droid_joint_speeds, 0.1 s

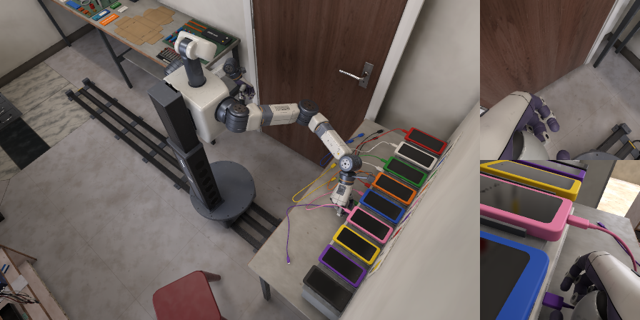R joints 70 21 97 87 -105 -57 87, 173 -772 825, -1 -41 -91, -100 -4 2, 15, tips 17 26 107, 17 68 108, 6 43 71, -10 41 61, -21 40 56. L joints 15 27 -27 126 52 -96 54, 365 63 789, -51 -44 -74, -86 21 46, 14, tips 17 -26 106, 17 -67 108, 7 -43 74, -10 -40 66, -21 -39 60. Torso joints 611. Base. Camera -436 -925 2104, 31 45 -84, 72 -68 -10

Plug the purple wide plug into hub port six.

[0.05, -0.17, -0.02, 0.28, 0.04, 0.02, -0.13, 0.85, 0.000, 0.000, 0.000, 0.006, -0.006, -0.013, 0.000, 0.000, 0.000, 0.001, -0.002, 0.013, -0.002, 0.001, 0.010, 0.00, 0.00, -0.01, 0.00, -0.01, 0.00, 0.01, 0.85, 0.000, 0.000, 0.000, 0.000, 0.000, 0.000, 0.000, 0.000, 0.000, 0.000, 0.000, 0.000, 0.000, 0.000, 0.000, 0.000, 0.000, 0.000, 0.00]
